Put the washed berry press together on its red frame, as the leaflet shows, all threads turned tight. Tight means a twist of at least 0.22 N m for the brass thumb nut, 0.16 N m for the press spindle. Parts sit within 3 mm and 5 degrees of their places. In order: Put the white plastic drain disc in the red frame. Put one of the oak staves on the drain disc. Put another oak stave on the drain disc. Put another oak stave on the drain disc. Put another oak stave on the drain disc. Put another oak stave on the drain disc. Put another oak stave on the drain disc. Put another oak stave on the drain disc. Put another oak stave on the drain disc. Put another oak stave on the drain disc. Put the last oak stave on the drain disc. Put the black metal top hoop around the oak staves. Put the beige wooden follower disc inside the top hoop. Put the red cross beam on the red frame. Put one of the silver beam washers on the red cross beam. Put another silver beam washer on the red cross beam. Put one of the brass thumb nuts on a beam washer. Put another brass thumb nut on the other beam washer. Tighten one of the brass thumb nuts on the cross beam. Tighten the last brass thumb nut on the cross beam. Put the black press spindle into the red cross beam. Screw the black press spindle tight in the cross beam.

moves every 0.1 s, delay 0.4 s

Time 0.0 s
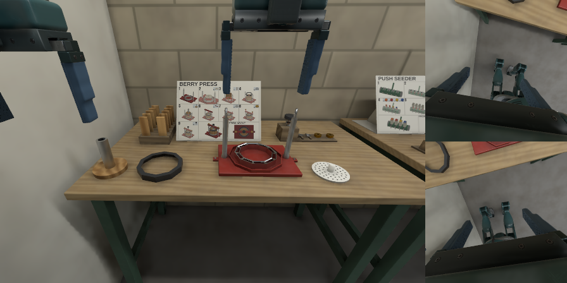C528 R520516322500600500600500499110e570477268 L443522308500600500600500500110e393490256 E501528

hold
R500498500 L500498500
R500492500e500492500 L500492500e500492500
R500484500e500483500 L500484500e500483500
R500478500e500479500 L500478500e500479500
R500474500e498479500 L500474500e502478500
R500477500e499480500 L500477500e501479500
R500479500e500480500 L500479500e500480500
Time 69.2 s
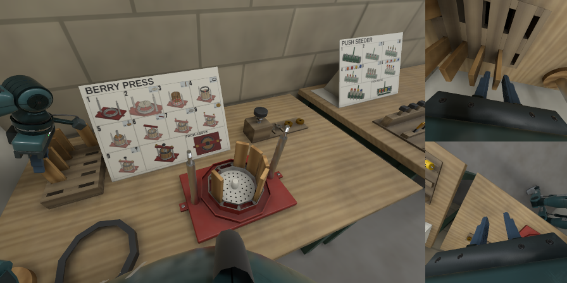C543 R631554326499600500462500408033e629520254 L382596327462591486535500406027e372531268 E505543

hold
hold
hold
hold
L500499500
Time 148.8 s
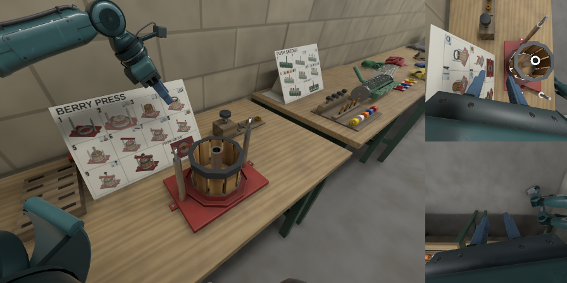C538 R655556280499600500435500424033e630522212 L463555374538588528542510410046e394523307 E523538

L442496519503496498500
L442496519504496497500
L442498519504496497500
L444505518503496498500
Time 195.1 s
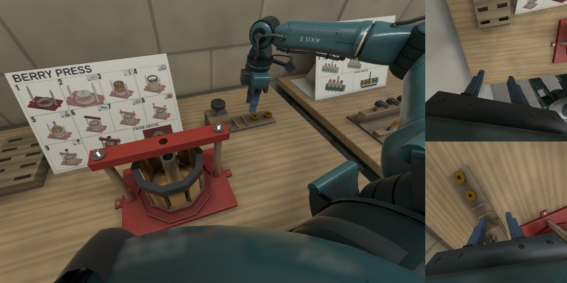C547 R532591375499600498505498400042e590528327 L361553277500600500600500494051e371524208 E472547

R503510506
R500503502
hold
hold
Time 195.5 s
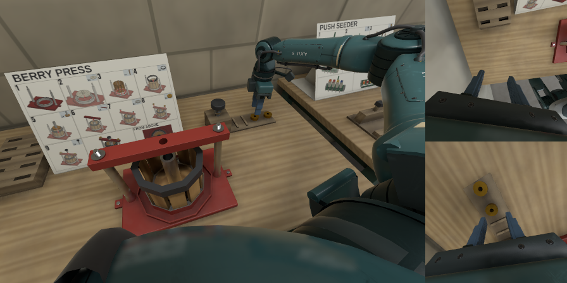C547 R541606390500600499506499400042e584533331 L361553277500600500600500494051e371524208 E472547

R500511500
R500521500
R500522500
R500518501
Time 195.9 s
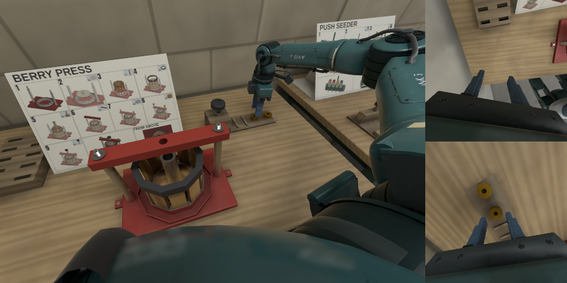C547 R542609391500600500506500400042e583534331 L361553278500600500600500494051e371524208 E472547

R500510500
R500503500
hold
R500500500
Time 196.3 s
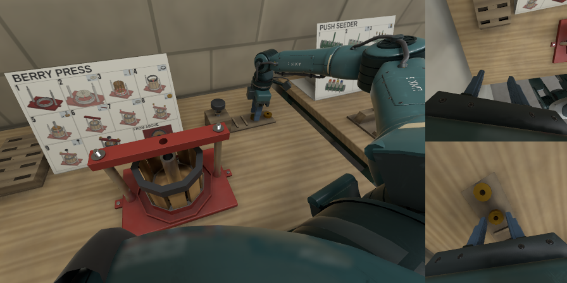C547 R542615391500600500506500400042e582537332 L361553278500600500600500494051e371524208 E472547

R500500500500500500477
hold
hold
hold
R500498500
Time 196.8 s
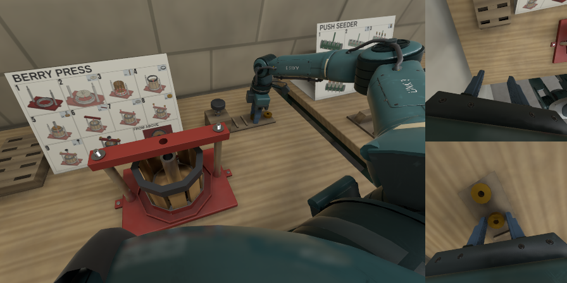C547 R542618391500600500506500400042e581538332 L361553278500600500600500494051e371524208 E472547

R500487500
R497473498
R487463490
R477459480500499500500
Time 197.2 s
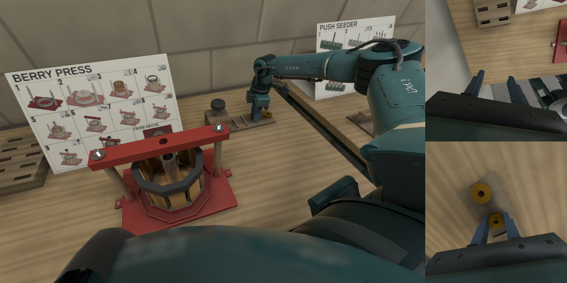C547 R542618391500600500506500400032e581538332 L361553278500600500600500494051e371524208 E472547

R469458472
R464460467499499500500e500482498
R462462466499499500500e495481500
R462463465
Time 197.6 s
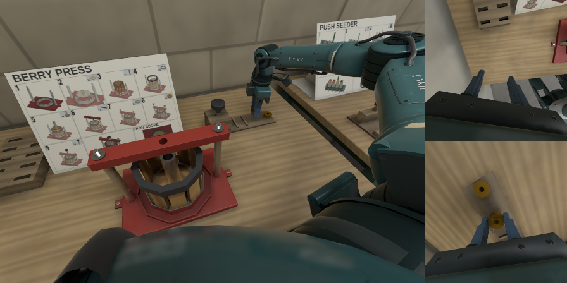C547 R539608389500600500506500400032e583534331 L361553278500600500600500494051e371524208 E472547

R460467463499499500500
R457472462499498500500
R456475461
R456476460500499500500e474482506
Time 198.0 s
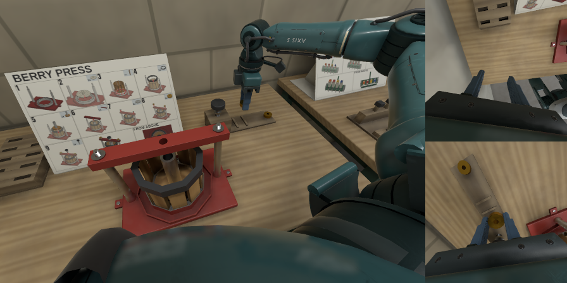C547 R524590376500600500507500400032e584526330 L361553278500600500600500494051e371524208 E472547

R456476460500498501500e471480505
R456476461e467481504
R457477461e464482503
R456478460500499500500e460482501
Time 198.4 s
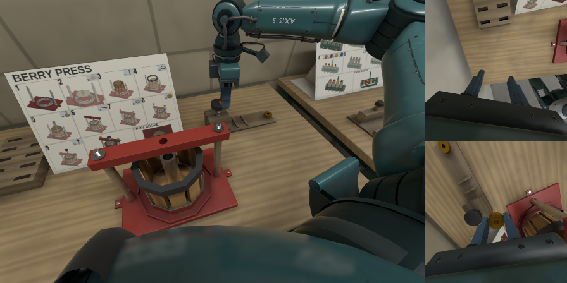C547 R506577359500600500509500400032e576520332 L361553278500600500600500494051e371524208 E472547

R455483459500498500500e456484499
R454489459e454486496
R453492458499498501500e452487493
R453493458
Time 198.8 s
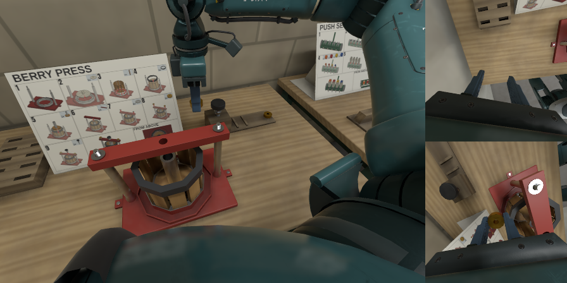C547 R486566341500600500511500401032e562511334 L361553277500600500600500494051e371524208 E472547

R456493460500499501500
R461496464500499500500
R472502474
R483507485500499501500
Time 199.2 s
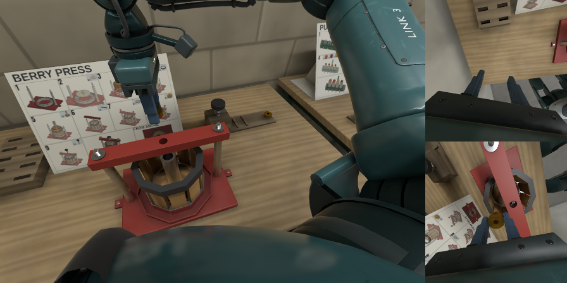C547 R466560322500600500514500401032e541504332 L361553278500600500600500494051e371524208 E472547

R492506494
hold
hold
hold
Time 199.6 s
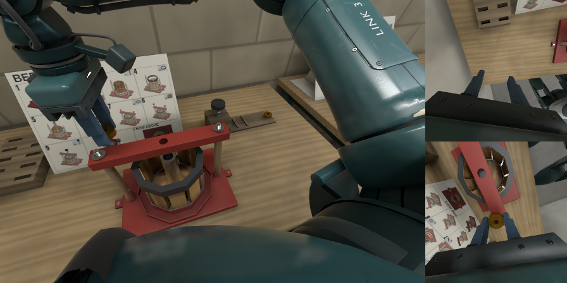C547 R449559307501600500515500401032e522502327 L361553278500600500600500494051e371524208 E472547

hold
hold
R498501500
R496502499
R496503498
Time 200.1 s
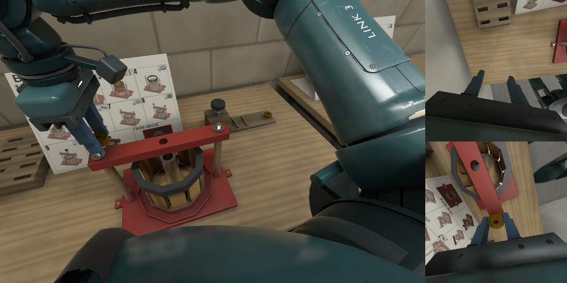C547 R447561305499600500516500401032e520503326 L361553278500600500600500494051e371524208 E472547

R496503498
R495503499
R495502499
R495502498
R496503499
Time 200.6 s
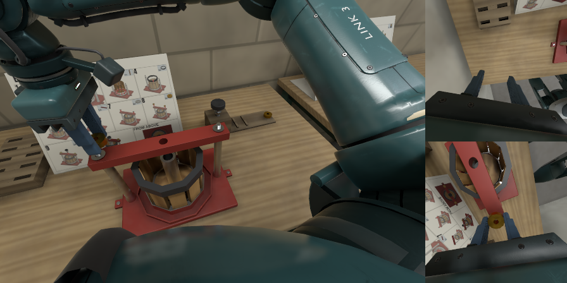C547 R446562305499600500516500401032e519503326 L361553278500600500600500494051e371524208 E472547

R498503499
R499503500
R500504500
R500505500
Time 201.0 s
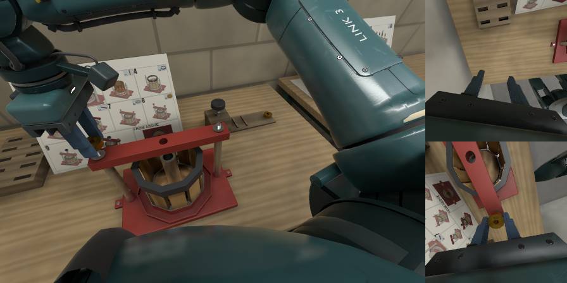C547 R444563304499600500516500401032e517504325 L361553278500600500600500494051e371524208 E472547

R500505500
R500505500
R500505500
hold
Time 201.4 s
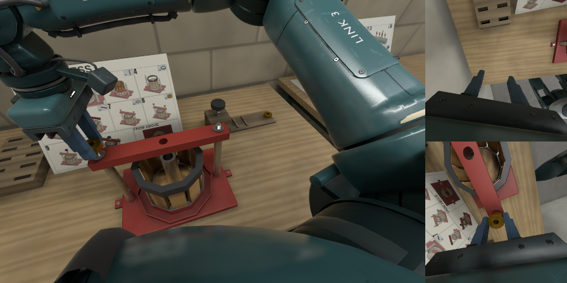C547 R443564304499600500516500401032e516505325 L361553278500600500600500494051e371524208 E472547

R500500500
hold
hold
hold
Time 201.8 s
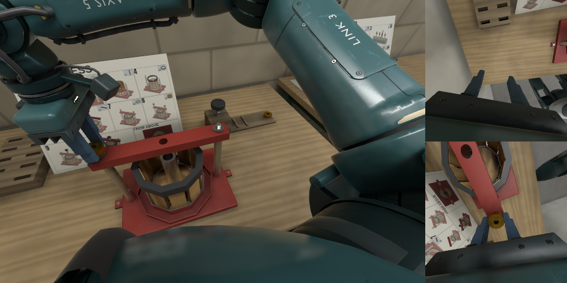C547 R443566304499600500516500401032e516506326 L361553278500600500600500494051e371524208 E472547

hold
hold
R500500500500500500513 L500500500500500500491
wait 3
R500499500 L501500500
R500489500 L509500503500494500500
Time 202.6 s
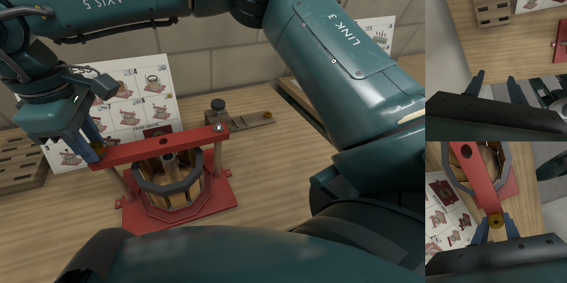C547 R443566304499600499516500401036e516506326 L361553278500600500600500494045e371524208 E472547

R502477501 L520501506500487500500
R514475510500499500500 L535501511500479500500
R530480523500497500500 L547501515500471500500
R542490534500495500500 L553502517500467500500
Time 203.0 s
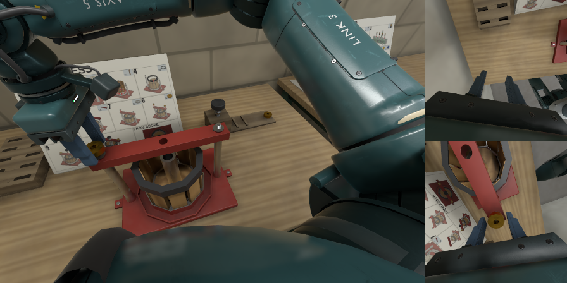C547 R443566304499600499516500401045e516506326 L361553278500600500600500495042e371524208 E472547

R548501539500495500500 L556502518500465499500e504490522
R550506540500495500500 L556502518500464499500e506487526
R551507540500495499500 L557502517500464499500e508488530
R550507540500495499500 L557502517500464499500e511488534
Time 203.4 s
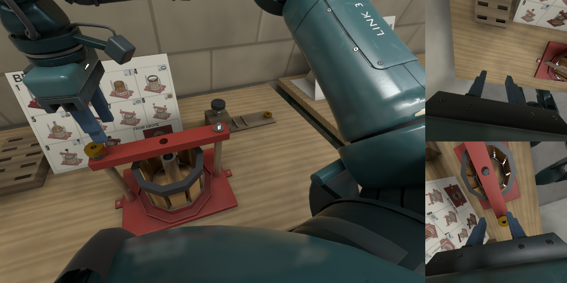C547 R452556311499600500519500402045e524502327 L378553283499600500595501531042e371523212 E472547

R549507539500494499500 L556502518500464499500e514486535
R549512539500494499500 L556502518500464499500e518484537
R547520537500495500500 L556502518500464500500
R546527536500496500500 L553502517500466500500
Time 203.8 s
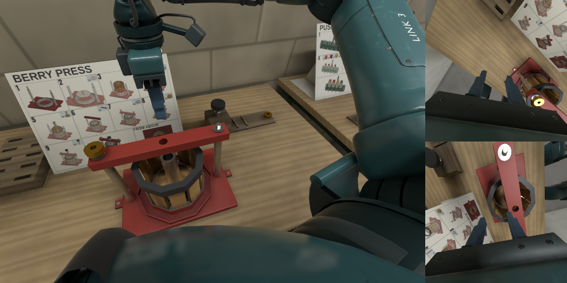C547 R474558329499600500527500404045e547507334 L404555291500600500565500576042e373519223 E472547

R544530536500496499500e534517493 L548501515500469499500
R543530535500495499500 L537501511501477499500
R543530535501495500500 L524501508501485500500
R544531535501495500500 L512500504500491500500
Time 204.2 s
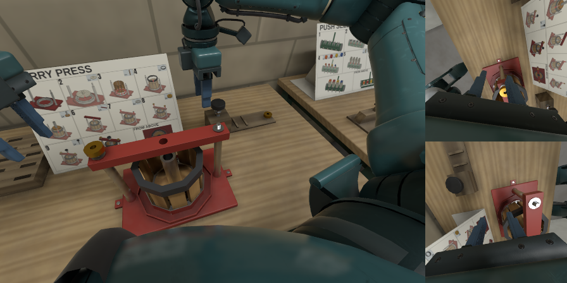C547 R496565346499600499535500406045e568515334 L429555299499600500517500599042e381512239 E472547

R544531535500495499500 L504500501
R543531535500496499500
R543530535501496500500
R544530535501495500500e508509496
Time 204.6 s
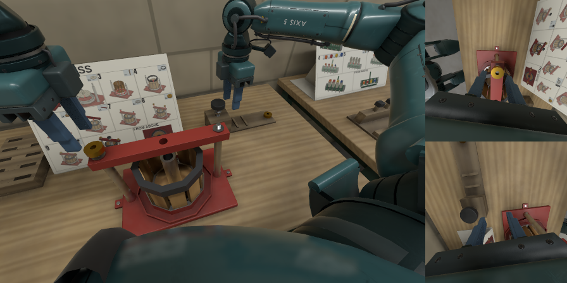C547 R515579362499600500542500409045e582523330 L443556304500600500485500599042e390507251 E472547

R544531535501495500500e503508499
R541530534501495500500
R538528531500496500500
R528522523500497500500
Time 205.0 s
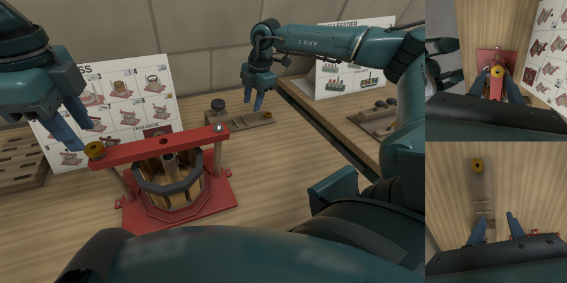C547 R535593378499600499548500412045e590530327 L443556304500600500484500599042e390507251 E472547

R517517515501498500500
R507509508
hold
hold
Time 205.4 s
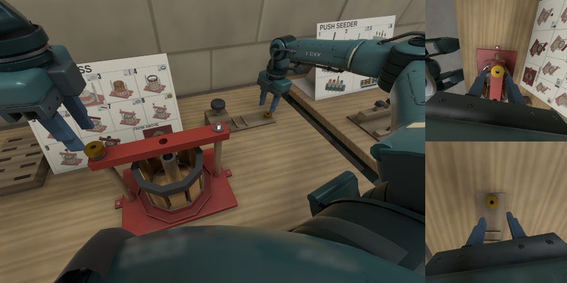C547 R553606392499600499553499415045e589535328 L443556304500600500484500599042e390507251 E472547

hold
R500500500
hold
R500504500500500500497 L500503501
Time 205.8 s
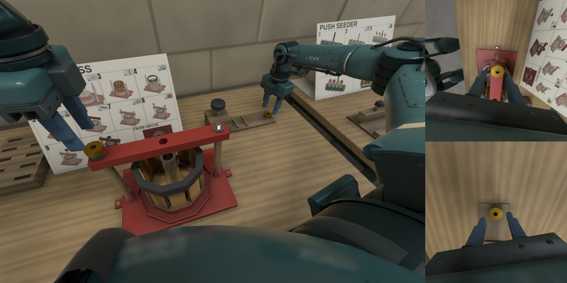C547 R556609395499600500555500416045e588537329 L443556304500600500484500599042e390507251 E472547

R500514501 L500509502
R500521501 L500515503
R500521501500500499500 L500520503
R500515500 L500520501
R500507500 L500515500
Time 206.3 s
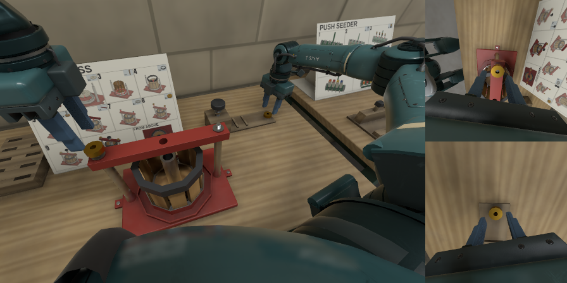C547 R556610395499600500555500416042e588537329 L443556304500600500484500599042e390507252 E472547

L499510500
hold
L500501500
hold
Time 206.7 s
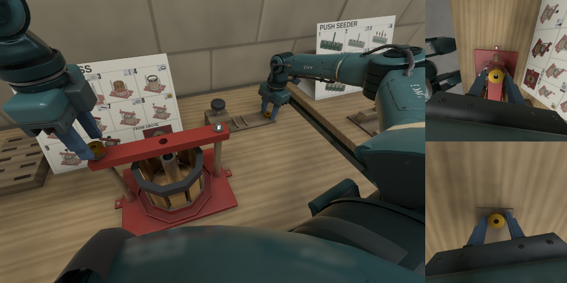C547 R556618395500600500555500416042e586540330 L443564305500600500484500599042e390511253 E472547

hold
R500500500500500500477
hold
hold
hold
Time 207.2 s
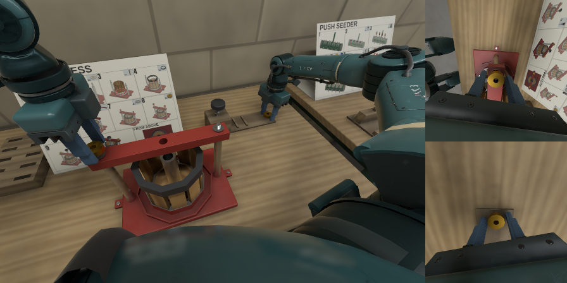C547 R556619395500600500555500416042e586540330 L443567305500600500484500599042e389512253 E472547

R500496500
R500485500
R496473496500497500500
R488464486500488500500
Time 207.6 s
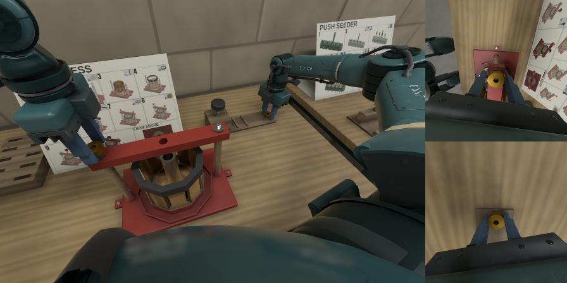C547 R556619395500600500555500416032e586540330 L443567305500600500484500599042e389512253 E472547

R480462475500480500500
R473464467500473500500e514485490
R468467462499469500500
R467467460499468500500
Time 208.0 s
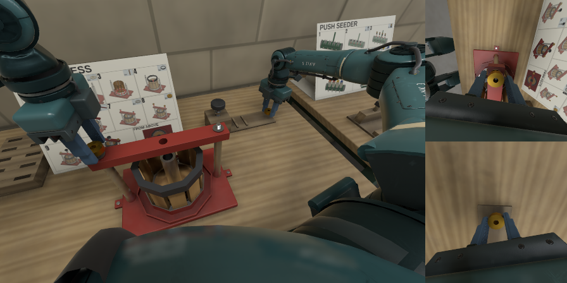C547 R555612395500600500556500417032e587538329 L443567305500600500484500599042e389512253 E472547

R468467460499468500500
R467467460499468500500
R467468461499468500500
R467468461499467501500
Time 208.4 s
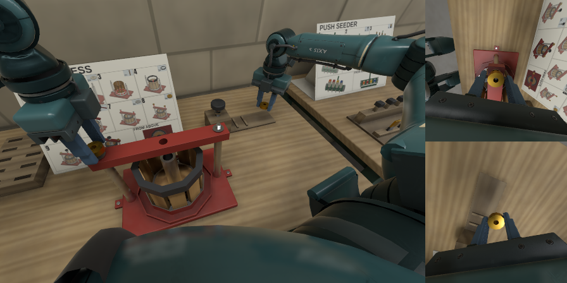C547 R544596381500600501583500445032e594532325 L443567305500600500484500599042e389512253 E472547

R467467460499467501500e489484505
R466467460499468500500
R466467460499468500500
R467467460499467500500
